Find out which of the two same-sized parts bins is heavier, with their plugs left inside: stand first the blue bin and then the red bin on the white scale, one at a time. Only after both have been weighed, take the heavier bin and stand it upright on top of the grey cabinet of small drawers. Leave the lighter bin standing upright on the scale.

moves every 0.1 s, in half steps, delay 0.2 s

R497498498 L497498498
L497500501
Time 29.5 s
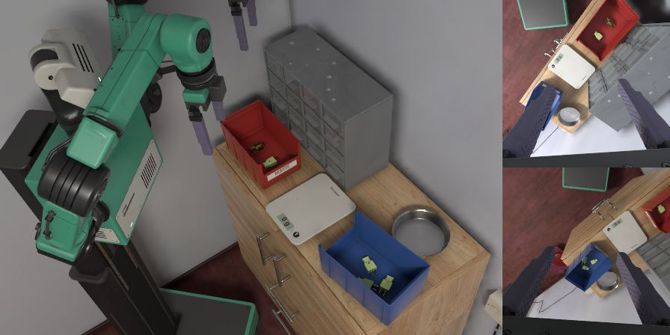C549 R453696438500600500523500597080e405660386 L469700518500600500523500597080e402667534

L499504504498498499500
L505514510493496496500
L512526518491496492500e500528529
L520536520489496491500e503540540
L526548519485496490500e507550545
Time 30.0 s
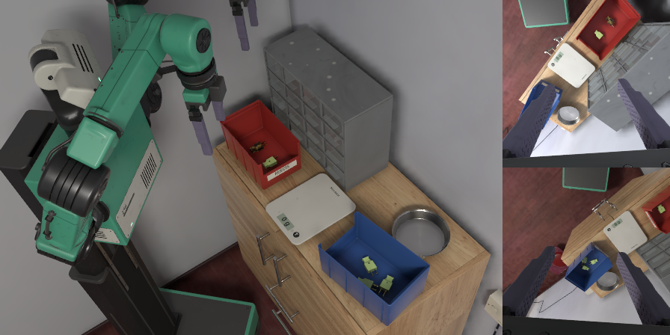C549 R453696437500600500523500597080e405660387 L469701519501600498522502598080e401668536

L533560512482496488500e509560549
R497500498 L543568497478498486500e514572548
L550572475477502485500e524582544
L553574451478508483500e535590537
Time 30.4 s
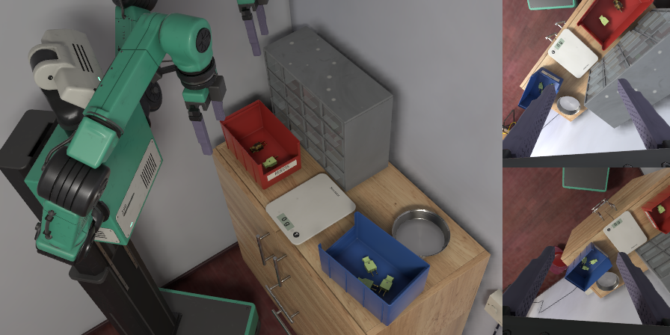C549 R453696438500600500523500597080e405660386 L476712524509599487519511597080e402679546

L553576430480512482500e544594528
L544590426490514489500e552590515
L531598427501516496500e557582504
L525590418505522496500
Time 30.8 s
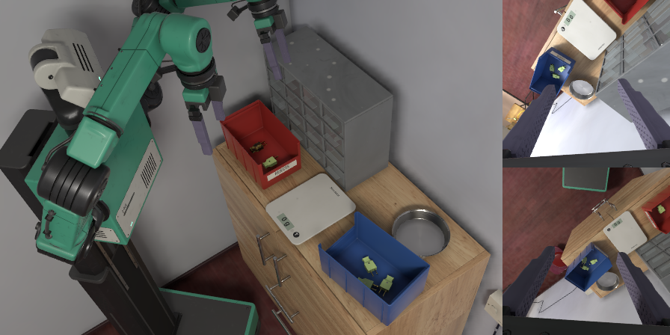C549 R453696438500600500523500597080e405660386 L488729515519593469526525593080e409698554

Re503500502 L520574403508528491500e565562481
L512560391510530488500e565550473
L506540385511532483500e565534466
L498530389511532483500e560522463
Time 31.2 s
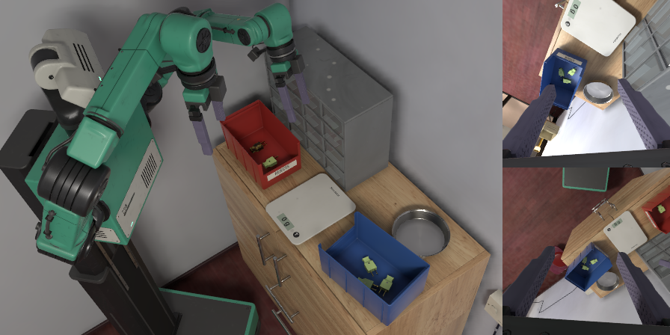C549 R453696438500600500523500597080e405660386 L494749497517593469542522588080e423715552

L492518399512532482500e552514465
L489512411509528482500e544510466
L488506427508524484500e536502471
L489502447506518487500e527498477
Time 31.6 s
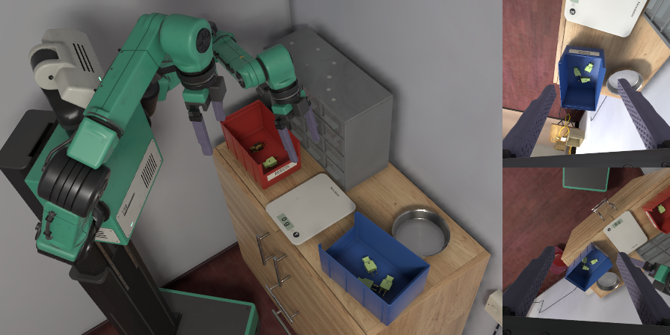C549 R453696437500600500523500597080e405660386 L495756473521594472565508576080e437721544

L491500466503512492500e517498485
L494498484501506496500
L496498495
hold
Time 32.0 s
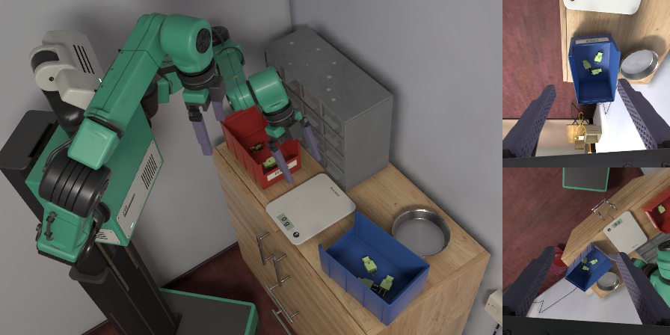C549 R453696437500600500523500597080e405661387 L494757460526593473575498566080e443721539

hold
hold
hold
L497498498
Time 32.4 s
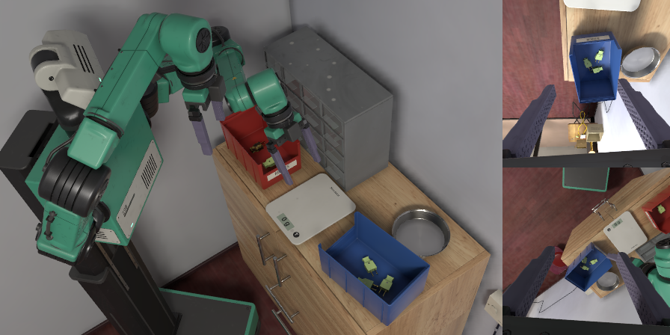C549 R453696438500600500523500597080e405661387 L493757460526593473576498565080e443721539

L495496497
hold
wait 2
L502510489500500500470
L508522477
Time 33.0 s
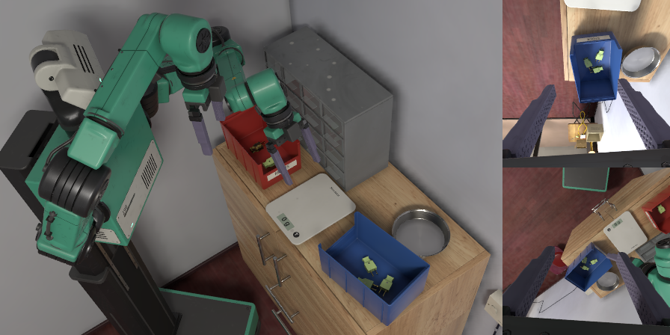C549 R453696438500600500523500597080e405661387 L493757460526593473575498566080e443721539

L516538460
L523554446
L529564438
L532568433
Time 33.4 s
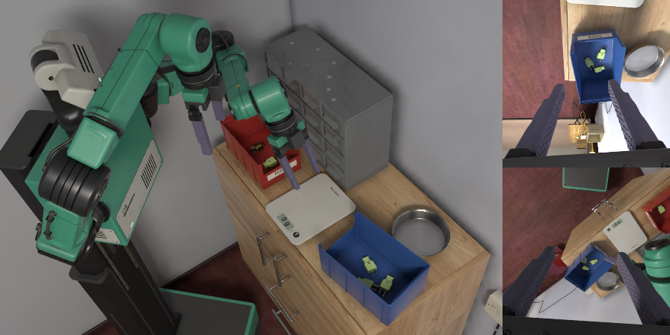C549 R452696438500600500523500597080e405661387 L495762455526593473576498566050e446723535

L530570431
L530570431
L530570431
L530570431
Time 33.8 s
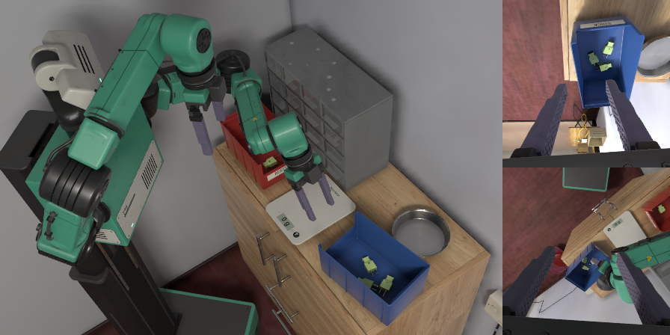C549 R453696437500600500523500597080e405661387 L503777441525593473576498565050e453730523

L530564436499500497500
L528558442
L521544457
L511528472
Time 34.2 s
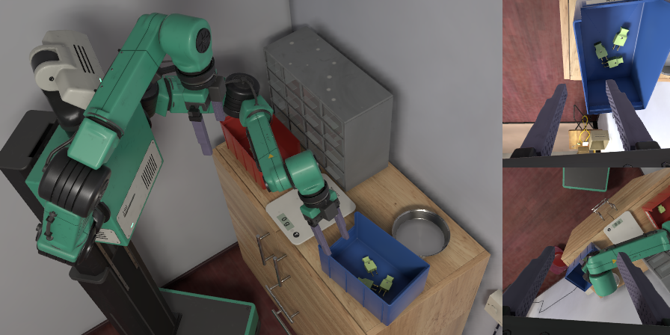C549 R453696437500600500523500597080e405661387 L510792427525593474576498565050e457737507

L504512486
hold
hold
hold
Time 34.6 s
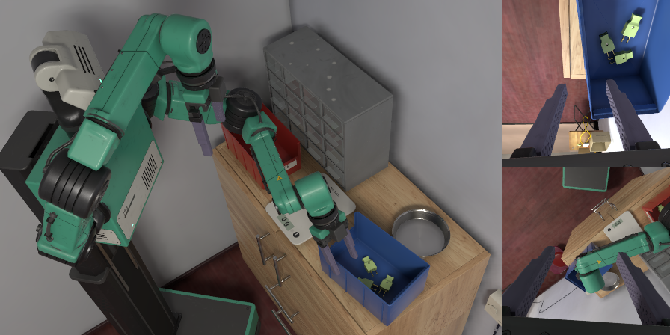C549 R453696437500600500523500597080e405661387 L514800420526593473576498565050e457739498

hold
hold
L499510497
L504526493
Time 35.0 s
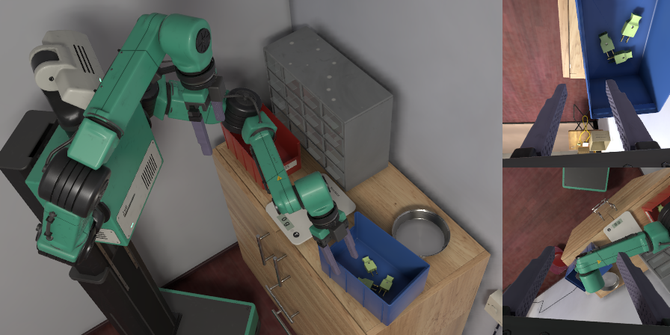C549 R453696437500600500523500597080e405661387 L514800420526593473576498565050e457739498

L509544487e496508469
L511558483500502500500e494510458
L513564480
L513564480
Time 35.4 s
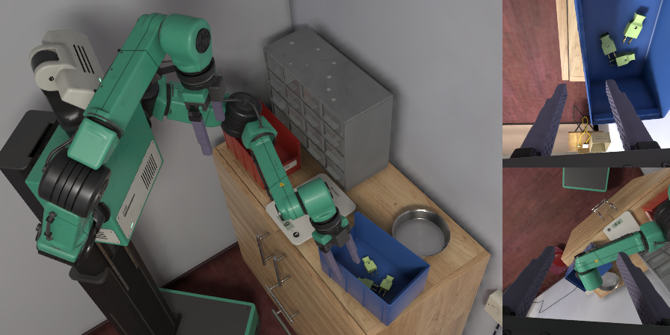C549 R452696438500600500523500597080e405660387 L515805418526593473576498565050e457741495

L509550487
L505532492
L501514496
hold
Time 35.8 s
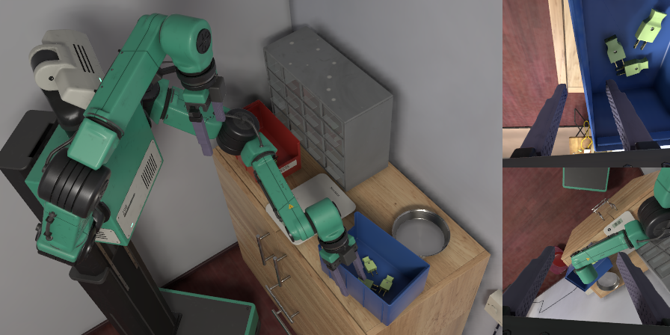C549 R453696437500600500523500597080e405660386 L518819415525593473576498565050e454744484

hold
hold
hold
hold
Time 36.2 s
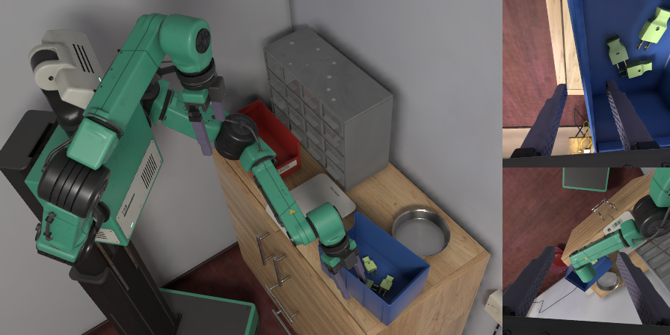C549 R452696437500600500523500597080e405660386 L519821414526593473576498565050e453745482

hold
L498498503
hold
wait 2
L497498501500500500460
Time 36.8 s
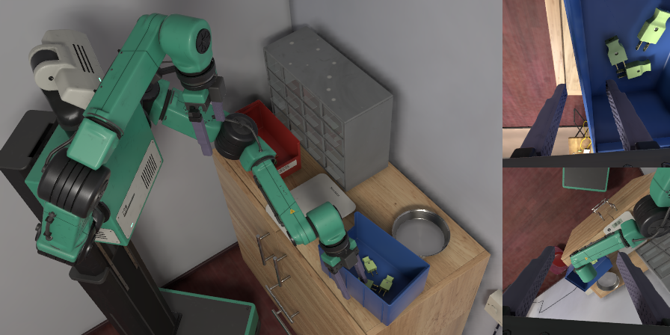C549 R453696437500600500523500597080e405660386 L519821414526593473576498565050e453745482

L497498501500500500460
L497498501500500500460
L497496501501500498486
hold
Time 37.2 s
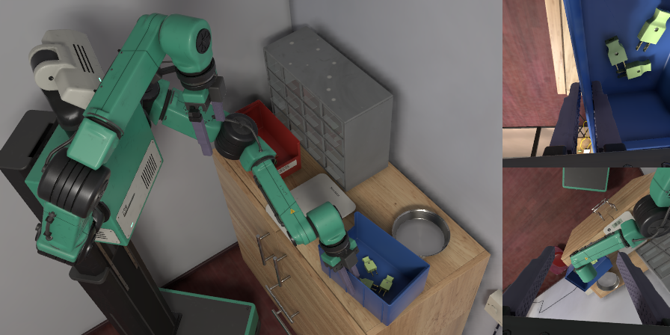C549 R453696437500600500523500597080e405660386 L519821414526593473576498565003e453745482

hold
L497492501
L497482501
L497466501
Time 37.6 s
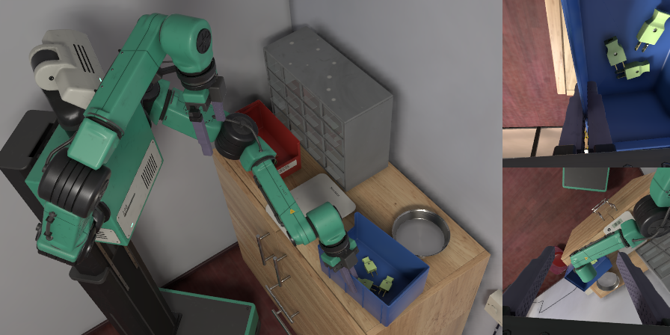C549 R453696437500600500523500597080e405660386 L519821414526593473576498565003e453745482

L497450501
L498448503
L499458502
L497474501
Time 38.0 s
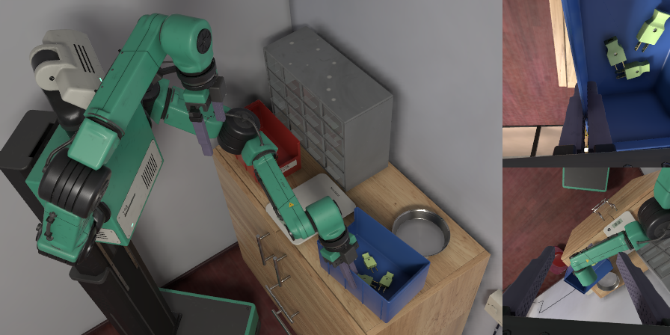C549 R453696437500600500523500597080e405660386 L518814414526593473576498565003e455743485

L498486499
hold
hold
L496496502502500497500
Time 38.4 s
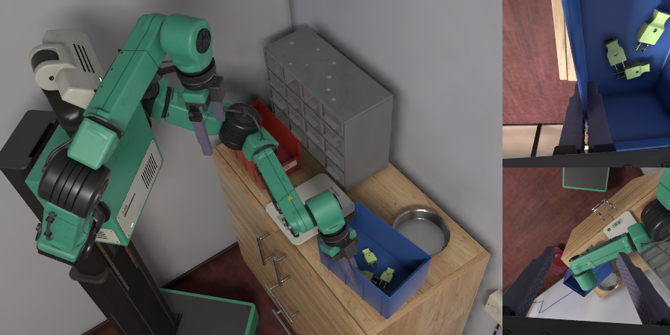C549 R453696437500600500523500597080e405660386 L519810414526593473576498565003e456741487

hold
hold
L490494515
L480494535
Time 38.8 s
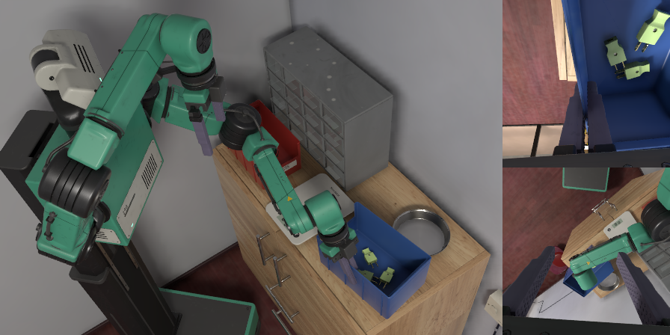C549 R453696437500600500523500597080e405660386 L518810414526593473576497565003e456741487

L468492560501504498500e501500579
L456490581501506498500e495498599
L450488594500508500500e484494609
L447486599500510500500
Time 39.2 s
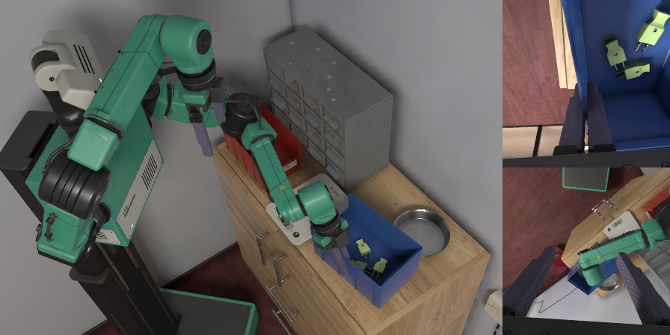C549 R453696437500600500523500597080e405660386 L514809423527593473577496564003e456742498

L447486599502510501500
L448486598503508499500
L448490598503508499500
L445498598503510499500
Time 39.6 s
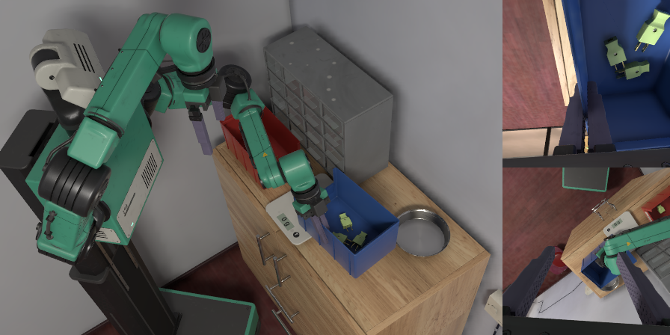C549 R453696438500600500523500597080e405660386 L503807445524593471581497559003e450740522

L447510596500508500500
L448522595500506500500
L455530583503504499500
L466536564
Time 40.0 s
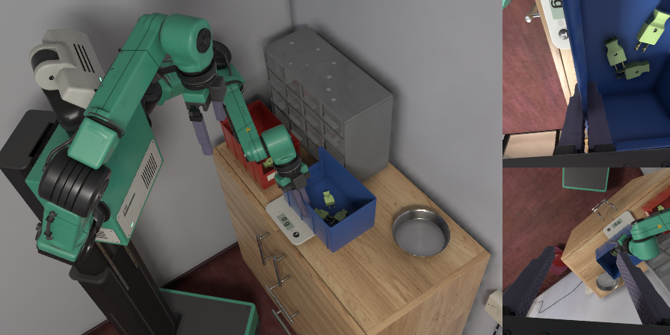C549 R453696438500600500523500597080e405660386 L491808466523592469585497553003e437734541

L479532536503502499500
L489522517
L494510506
hold
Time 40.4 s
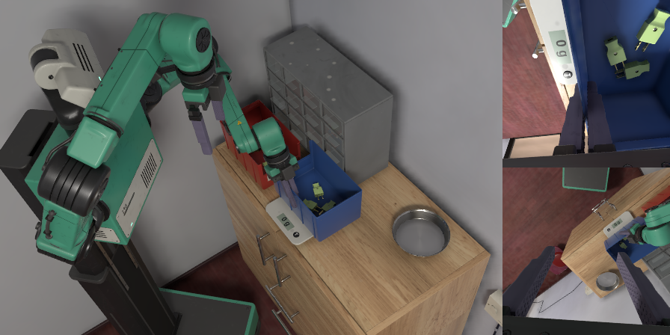C549 R453696438500600500523500597080e405660386 L485815478522593469586497551003e429729548

hold
hold
L498500499500500500540
L498500499500500500540
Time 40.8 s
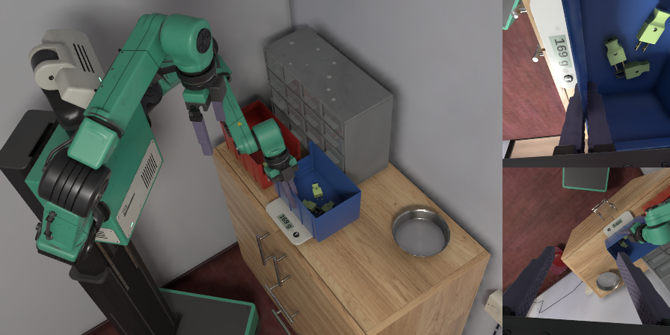C549 R453696438500600500523500597080e405660386 L485816478521593470586497551003e428729548

L498500499501500498540
L498498499499500497520
hold
hold
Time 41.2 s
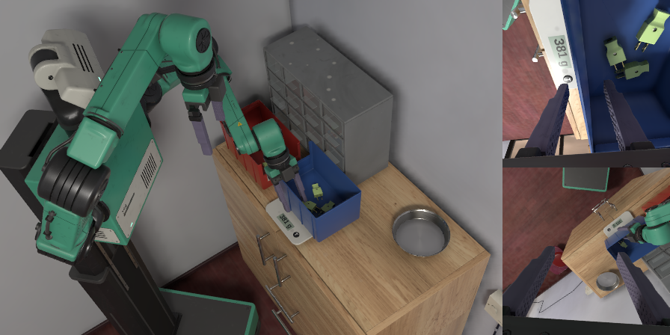C549 R453696438500600500523500597080e405660386 L485817478522593470586497551056e429730548

hold
hold
hold
hold
hold
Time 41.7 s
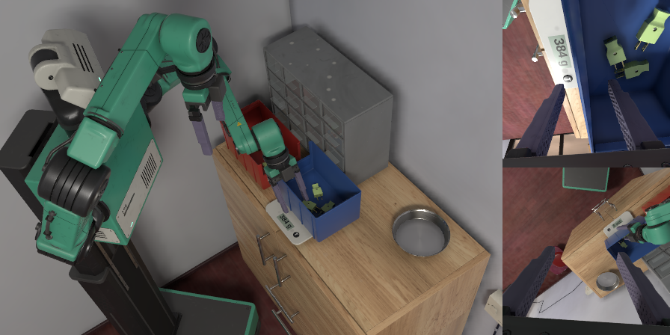C549 R453696438500600500523500597080e405660386 L485817478522593469586497551056e428729548

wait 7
L499498497
hold
hold
hold
L497498498500500500460
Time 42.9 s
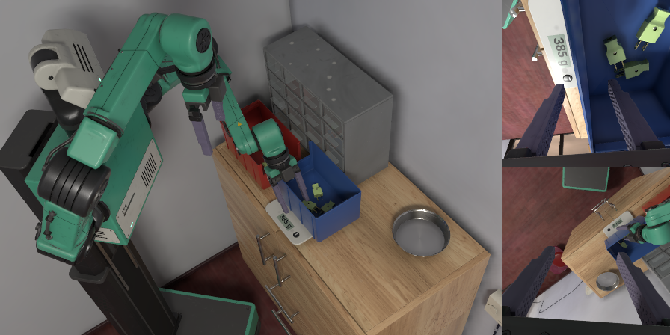C549 R453696438500600500523500597080e405660386 L485817478522593469586497551056e428730548

L497498498500500500460
L498498499500500500460
L498498499500500500468
hold
hold
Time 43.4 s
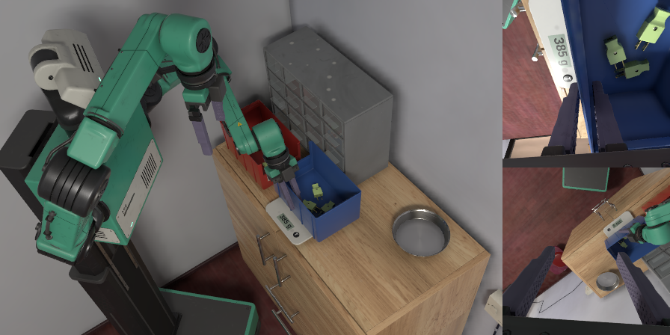C549 R453696438500600500523500597080e405660386 L485817478522593469586497551016e428730548

hold
hold
L498492499
L498478499
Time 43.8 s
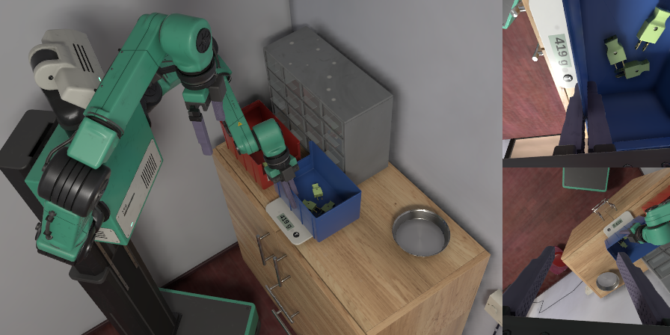C549 R453696438500600500523500597080e405660386 L485817478521593469586497551003e429730548

L499464497
L498458499
L497466498501502498500
L497480498
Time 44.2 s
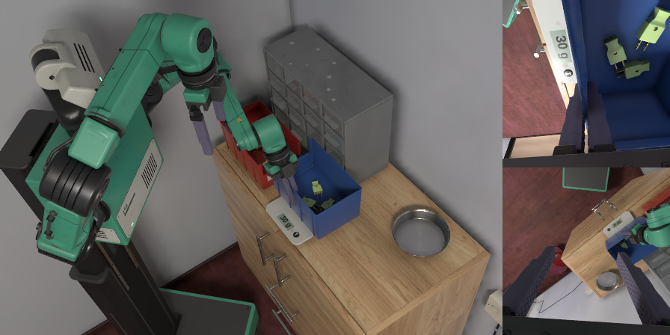C549 R453696438500600500523500597080e405660386 L485812478521593469586498552003e428728549

L498492499
hold
L498496499502500497500
hold
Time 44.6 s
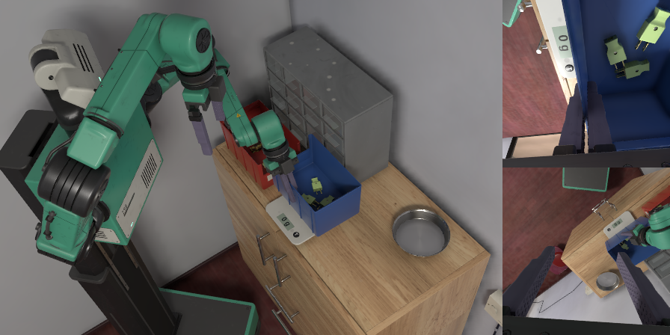C549 R453696438500600500523500597080e405660386 L485809478521593469586498551003e427726549

hold
hold
L504496486
L514496468
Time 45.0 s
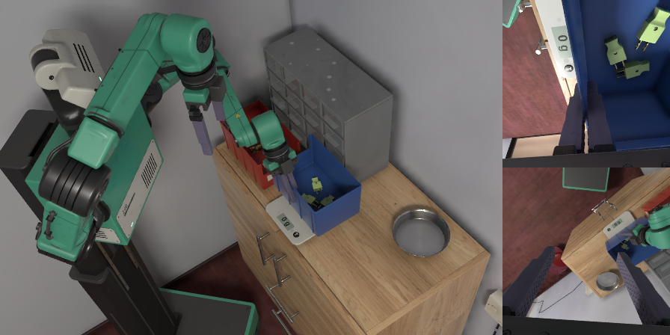C549 R453696438500600500523500597080e405660386 L485809478521593469586497551003e427727549

L526492445
L535490428e553528456
L541488415
L543486409501500496500
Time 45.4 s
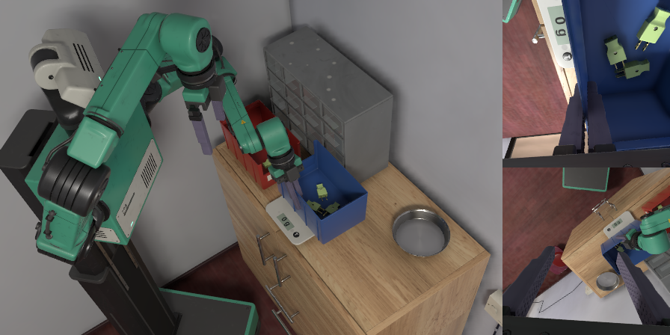C549 R453696438500600500523500597080e405660386 L489809469521593469586498551003e432731546

L542488406
L543492409
L543500409
L543510409
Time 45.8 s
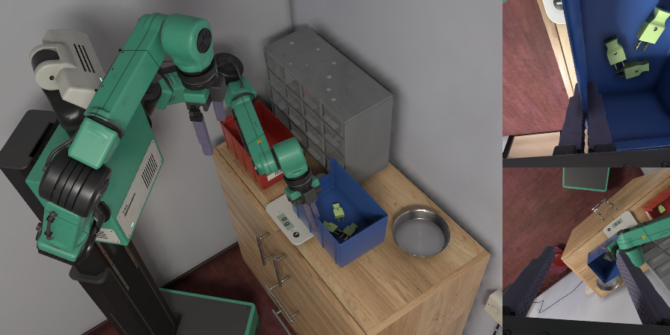C549 R453696437500600500523500597080e405660386 L499808450521593470586497551003e445737531

L542522410
L538532417501498496500
L529538433
L522540452
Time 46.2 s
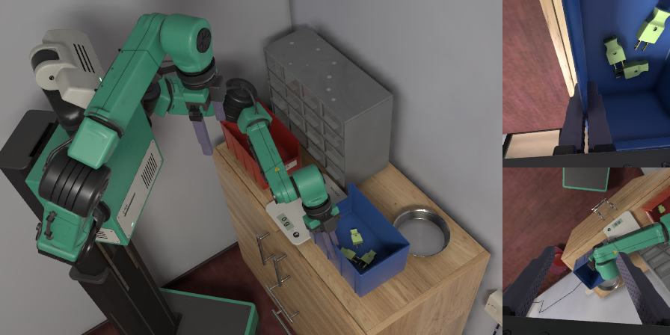C549 R453696437500600500523500597080e405660386 L509812430521593469586498551003e453742511

L510532473
L503522492
L499510502
hold
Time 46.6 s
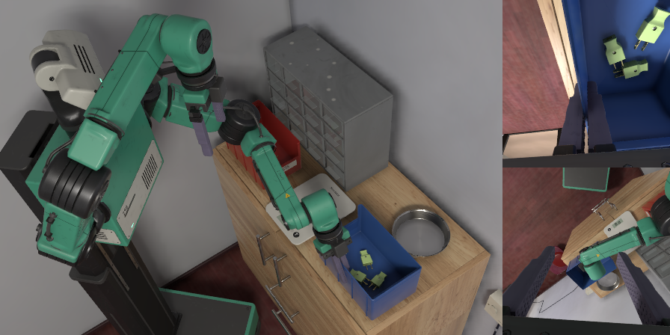C549 R453696437500600500523500597080e405660386 L514820420522593469586497551003e454745495

hold
hold
hold
hold
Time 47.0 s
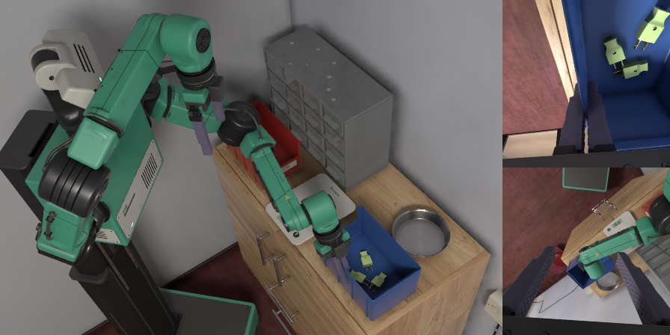C549 R453696437500600500523500597080e405660386 L514821421522593469586497552003e454746494

L499498502
hold
L499498502501500498500
hold
hold
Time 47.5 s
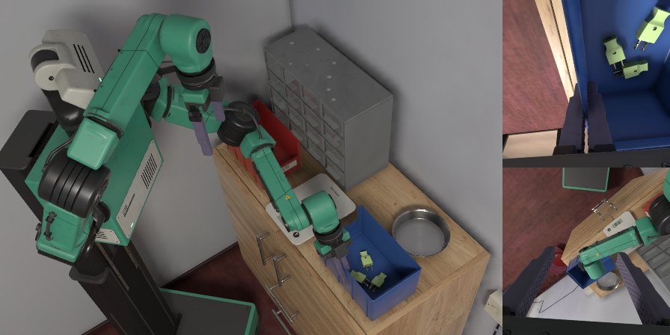C549 R453696437500600500523500597080e405660386 L514821421522593469586497552003e454746494

L499500502500500500540
L499500502500500500540
L497500501501500498540
L497500501501500498540
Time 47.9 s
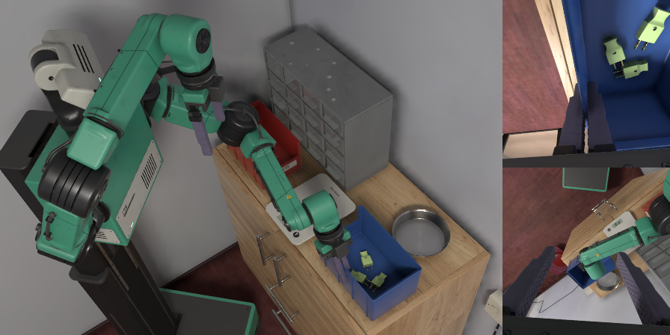C549 R452696437500600500523500597080e405660386 L514821421521593469586498551003e454746494

L497498501500500500511
L497498501
L497490501
L496476502
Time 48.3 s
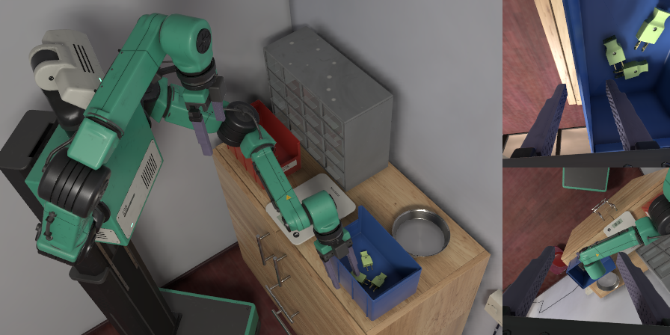C549 R453696437500600500523500597080e405660386 L514821421521593469586497551050e454746494

L492456512504500501500e511478519
L485436523507500504500e515468531
L473426542512500508500
L462430561515500510500
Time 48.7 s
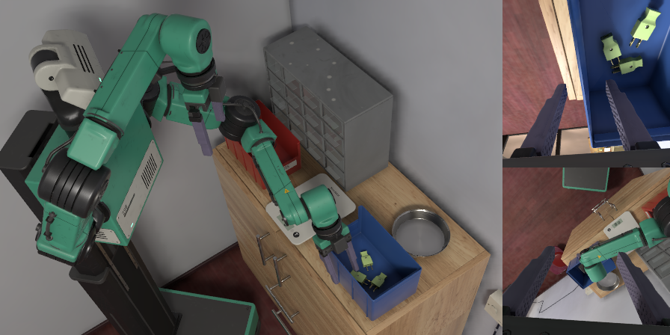C549 R453696437500600500523500597080e405660386 L513815422521593471586496551050e455744497

L455440576517500511500
L450452584518500512500
L446464589520498513500
L444474593522498514500
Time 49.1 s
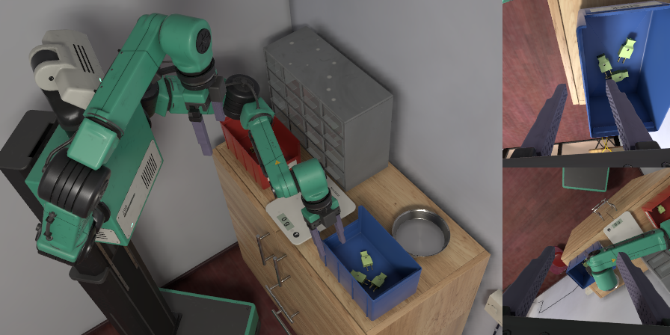C549 R452696437500600500523500597080e405660386 L505801436515597481586497551050e456737509

L443482594523500515500
L442488596523500515500
L439494597523500515500e479480546
L438500595525500516500e479480543
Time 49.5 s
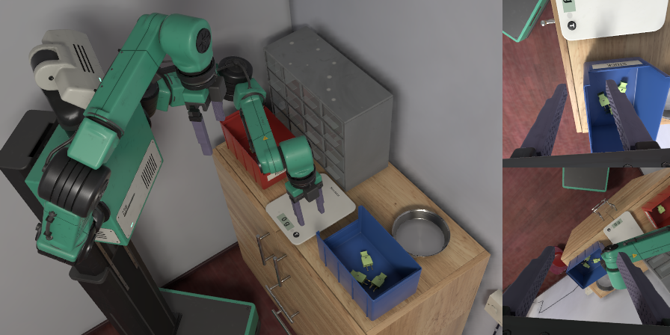C549 R453696437500600500523500597080e405660386 L494796456506600496586497551050e453733521

L440504595525500516500
L440506595523498515500
L438508595523498515500
L440508595525500514500
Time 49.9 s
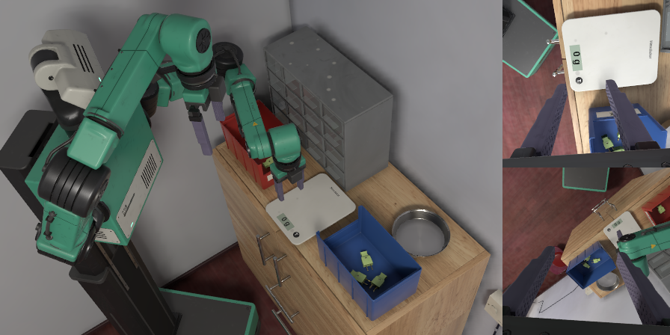C549 R453696438500600500523500597080e405660386 L481796477496599513586497551050e448729532

L440508595525500514500
L439508594522500514500
L441504593520500513500
L440502595518498512500
